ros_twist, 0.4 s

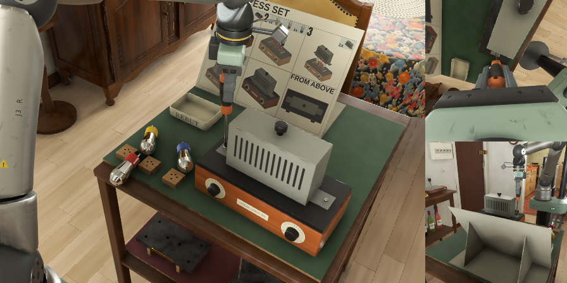R 575 -46 265, 0 0 -100, -91 -42 0, 31. Camera -85 -407 794, 64 38 -67, 54 -84 3

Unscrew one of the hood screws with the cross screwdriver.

twist: {linear: {x: 0.000, y: 0.000, z: 0.025}, angular: {x: -0.01, y: 0.00, z: -0.85}}
gripper: {position: 0.022}
